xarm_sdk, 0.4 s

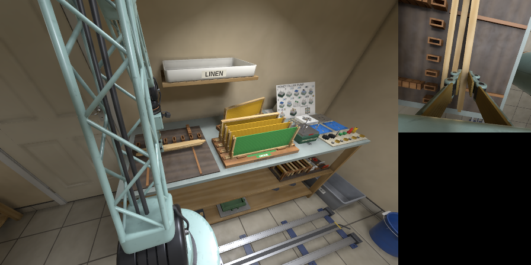R 22 -486 87, 1 0 -100, -3 100 -1, 20. Base. Head -106 37. Camera -44 126 629, -22 -77 -60, -96 27 0
arm.set_servo_cartesian([22.1, -486.1, 87.2, -179.7, 0.3, -178.1])
arm.set_gripper_position(96)
base.move(0.0, 0.0, 0.0)
head.move(-105.7, 37.1)

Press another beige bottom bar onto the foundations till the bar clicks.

arm.set_servo_cartesian([-28.7, -481.2, 178.5, -179.9, -0.2, -178.6])
arm.set_gripper_position(45)
base.move(-0.1, 0.0, 0.0)
